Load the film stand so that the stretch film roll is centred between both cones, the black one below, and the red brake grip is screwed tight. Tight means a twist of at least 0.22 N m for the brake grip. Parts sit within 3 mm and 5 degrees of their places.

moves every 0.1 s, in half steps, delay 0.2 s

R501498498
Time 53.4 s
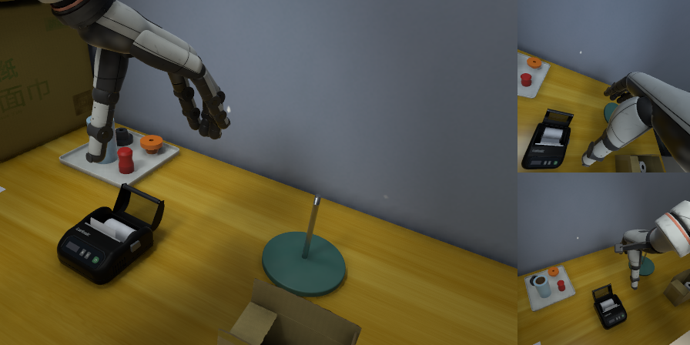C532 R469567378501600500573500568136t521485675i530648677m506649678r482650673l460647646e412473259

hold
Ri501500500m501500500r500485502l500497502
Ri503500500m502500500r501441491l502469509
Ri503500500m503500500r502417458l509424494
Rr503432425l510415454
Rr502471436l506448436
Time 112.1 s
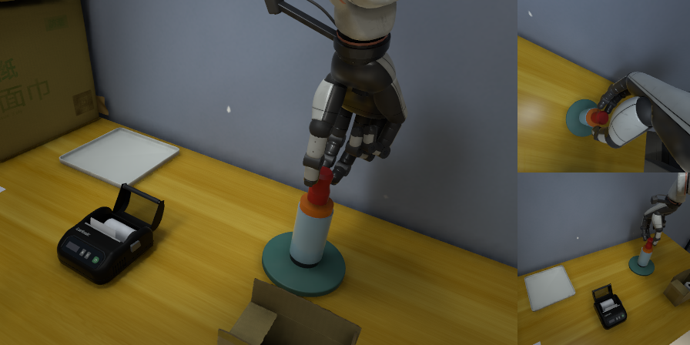C532 R533577379483595474554531578041t521535677i533598678m509598678r486557594l470556584e453487301

R498498496502420501500
R495498497502416501500
R495498497501414503500
R497498494501414503500
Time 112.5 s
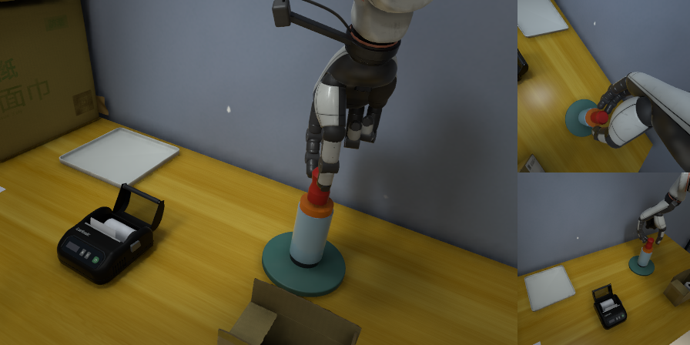C532 R534577378501595469500531595041t521535677i533598678m509598678r486557594l470556584e458490303

R499498495499416502500
R499500495499426502500t500503500i500496500m500497500
R498500496499446502500t501507499i500498500m500497499r500500499
R500498496499466502500t500501500m500499500r499500500
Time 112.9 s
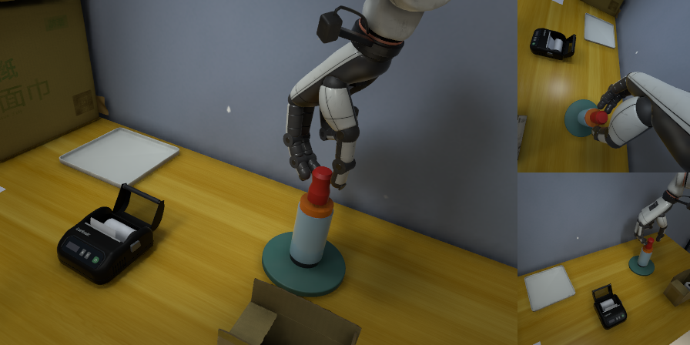C532 R534577378520595476443531576041t521535677i533598678m509598678r486557594l470556584e463496307

R499498497t500504500i500498500m500498500
Rt501511498i499494499m500494499r500500497l500500497
Rt500501500i500499500m500499500r501500500l500499500
Rt500496501r500500501
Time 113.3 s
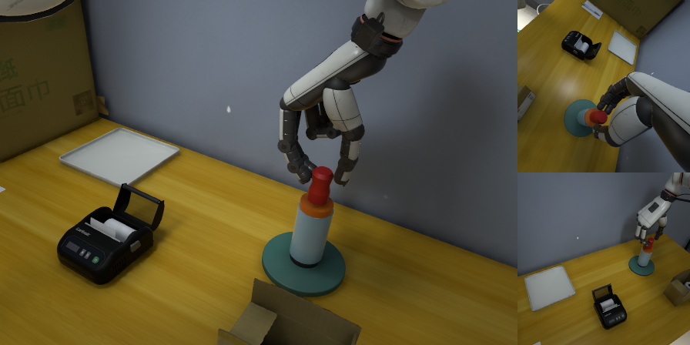C532 R534577378525595483424531557035t521539676i533595678m509595678r485557594l470556584e466500310

Rt500506498i500497499m500497499r500500501l500500501
Rt502520495i499491498m499491497r500501496l501501497
Rt503530490i498486496m499486495r500500496l501501496
Rt503527491r500500496l501501496
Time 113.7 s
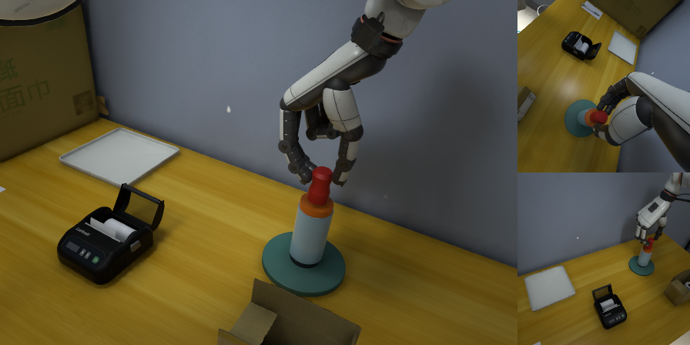C532 R534577378525595482424531557027t522543676i533592677m509592677r486557593l469555584e466500310

R498498499500516500500t503527491i498486496m500487495r500500496l501501497
R500500500500552500500r500500496l501501497
R503500499500580500500r500501496l500501497
R503500499500588500500i499487496r500501496l500501497
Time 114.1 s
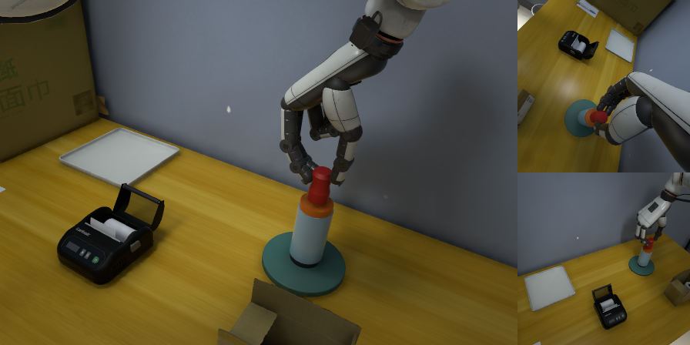C532 R534577378523595479430531564024t521545676i533590677m509591677r486557587l470557579e466500310

R503500499500588500500
R503500499501586498500r499501496l500501497
R502500497501584498500
R502502497501582498500
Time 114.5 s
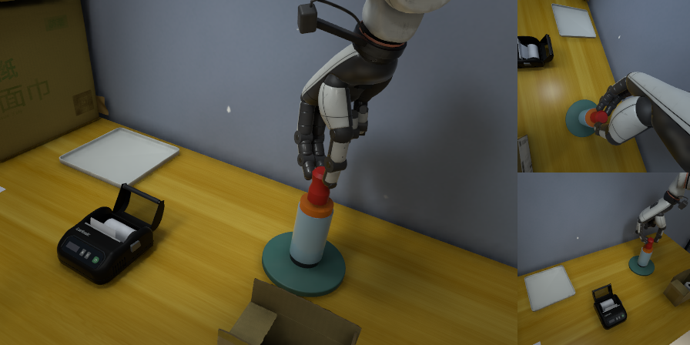C532 R534577378505595469483532593024t521545676i534590677m509591677r486558583l470558575e461494305

R502502497501580498500r500502499l500501499
R500502496499578497500
R499502497498576499500
R499502497498574499500r499502499
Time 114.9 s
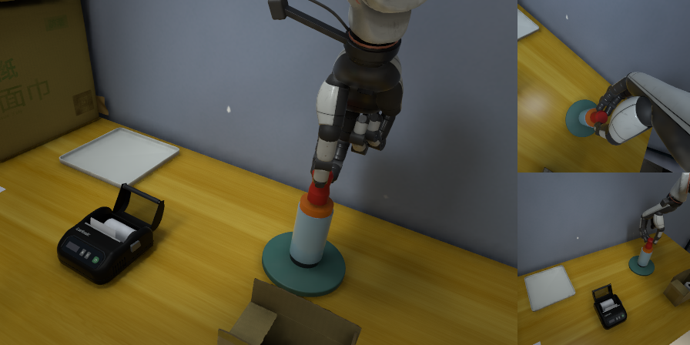C532 R534577378486595472541531586024t521545676i534590677m509591677r486560580l469559573e455488301

R500502496498576499500
R500502496498578499500
R499502497498580499500
R498502496497580501500
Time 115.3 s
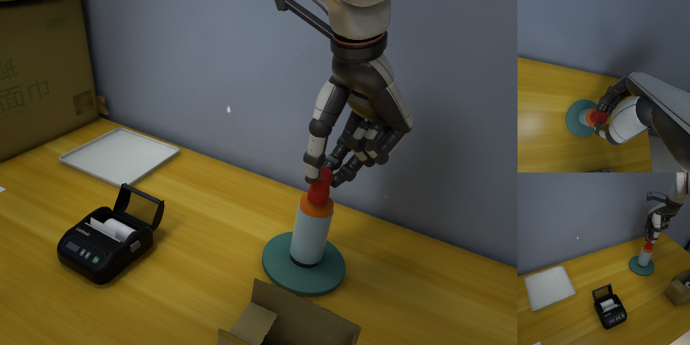C532 R534577379473595485581531550024t521545676i534589677m509591677r485561579l469560572e451486300

R498502496497584501500
R498502496497590501500
R498502496497600501500t506528490
R496502495497606501500
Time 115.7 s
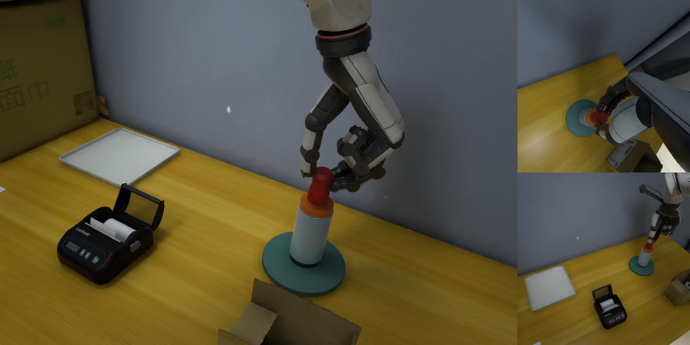C532 R534577379469595504595531492024t520545676i534589677m509591677r485561579l469560572e449485302

R496502495498610503500
R495502497498612503500
R495502497498612503500
R496502500498610503500
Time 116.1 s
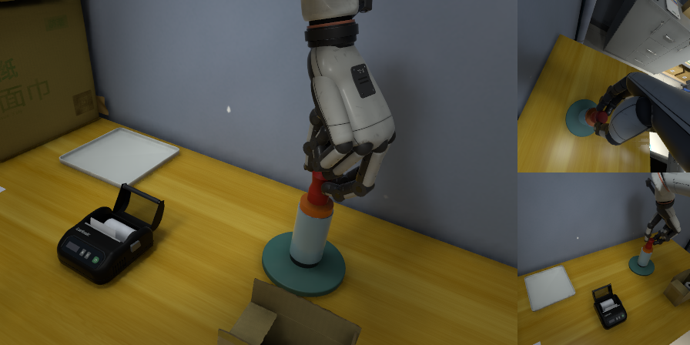C532 R534577379482595525560531426024t521545676i534589677m509591677r485561579l469560572e451489308

R496502500501610503500
R496502500501612503500
R497502501501606503500
R497502501502596504500t505524492i497488497m499487496
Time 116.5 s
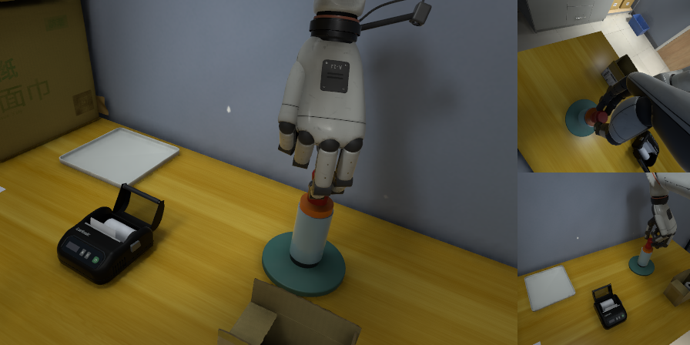C532 R534577378507595530484531406024t521546676i534590677m509591677r485561579l469560572e458498315

R497502501503578502500t502511497i499495498m500494498
R500502500502554501500t499500500i501500500m500501500
R500502500502528501500t500499500i501501500
R501502498502510501500t500498500i500501500m500502500
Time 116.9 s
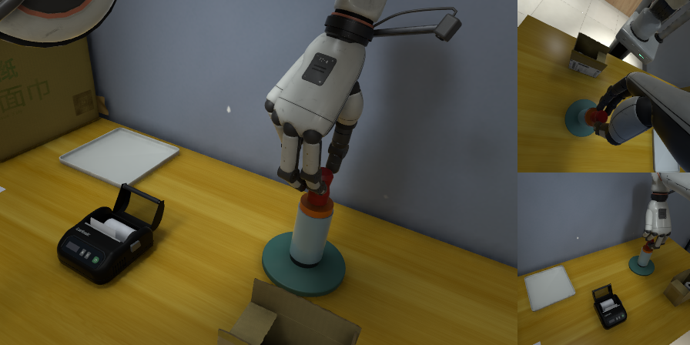C532 R534577378523595520430531436025t521545676i534591677m509591677r485561579l469560572e465505318

Rt501498500i499502500m500502500
hold
R499498497502498501500
R502496497503468499500t500495500i500504500m500504500r500498503l501498503
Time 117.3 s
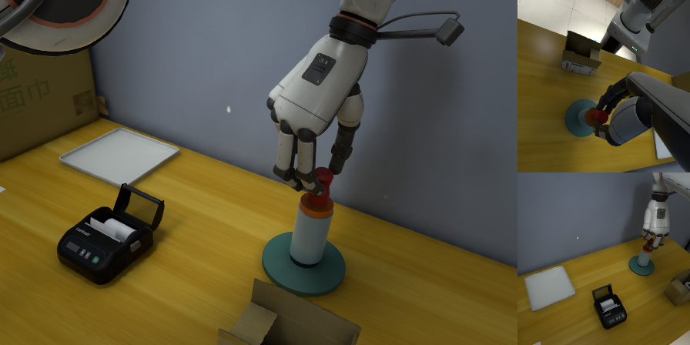C532 R534578378524595518425531442030t521542676i534593677m509594677r485561579l469560572e466506318

R505496496501426498500t500494500i500505500m500503500r501496505l500498504
R505496496501398498500t500495501i500503501r500497509l501497508
R504498498500390500500t500497501m500500501r500500506l501499505
R504498498498388499500r500500504l500501504
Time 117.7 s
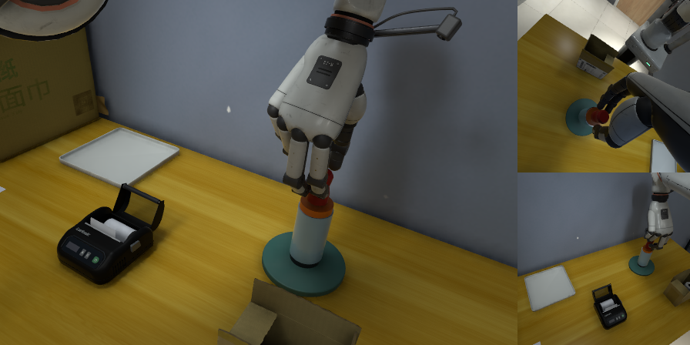C532 R535578379516595527451531419039t521537676i534597678m509598677r486558584l469558576e464504317

R503498499499388497500r500500503l500500502
R502498501499392497500r500500503l500500502
R502496501499390497500r500500503
R502496504501388498500r500500503l501500502
